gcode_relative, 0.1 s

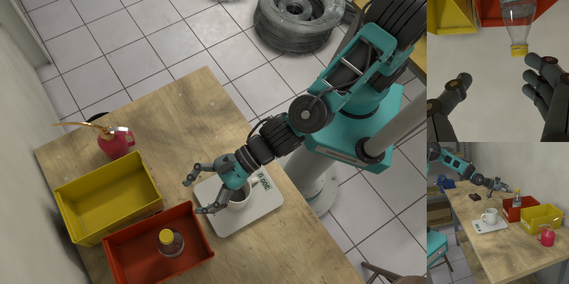R 360 543 245, 57 70 -43, -77 64 1, 54, tips 0 -36 121, 19 34 123, 0 33 123, -19 33 123. Camera 279 720 984, 11 -38 -92, -94 -35 3

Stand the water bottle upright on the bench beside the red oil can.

G91 G1 X-2.8 Y12.5 Z-4.4 A0.0 B0.0 C0.3 S54.3
